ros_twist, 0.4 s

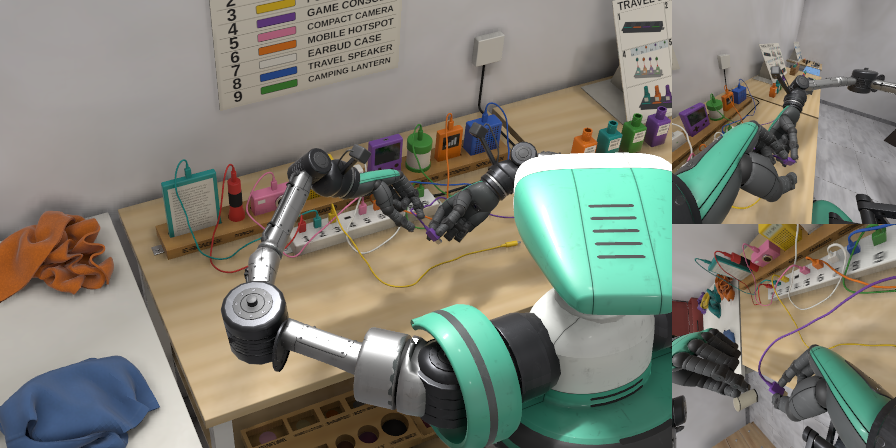R 475 2 160, -56 83 -4, 55 34 -76, 4, tips 15 33 125, 16 59 126, 7 45 63, -10 43 56, -22 41 51. L 477 52 210, -60 -42 -68, -57 82 0, 11, tips 15 -28 124, 15 -66 125, 6 -43 75, -10 -40 66, -21 -39 60. Base. Camera -598 686 1324, 68 -30 -67, -40 -91 1

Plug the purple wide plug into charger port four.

right_twist: {linear: {x: 0.003, y: 0.012, z: 0.004}, angular: {x: 0.07, y: -0.01, z: 0.06}}
right_gripper: {position: 0.000}
right_thumb: {thumb_x: 0.000, thumb_y: 0.000, thumb_z: 0.000}
right_index: {index_x: 0.000, index_y: 0.000, index_z: 0.000}
right_middle: {middle_x: 0.000, middle_y: 0.000, middle_z: 0.000}
right_ring: {ring_x: 0.000, ring_y: 0.000, ring_z: 0.000}
right_little: {little_x: 0.000, little_y: 0.000, little_z: 0.000}
left_twist: {linear: {x: 0.000, y: -0.002, z: -0.003}, angular: {x: 0.00, y: 0.00, z: 0.00}}
left_gripper: {position: 0.012}
left_thumb: {thumb_x: 0.000, thumb_y: 0.000, thumb_z: 0.000}
left_index: {index_x: 0.000, index_y: 0.000, index_z: 0.000}
left_middle: {middle_x: 0.000, middle_y: 0.000, middle_z: 0.000}
left_ring: {ring_x: 0.000, ring_y: 0.000, ring_z: 0.000}
left_little: {little_x: 0.000, little_y: 0.000, little_z: 0.000}
cmd_vel: {linear: {x: 0.000, y: 0.000}, angular: {z: 0.000}}
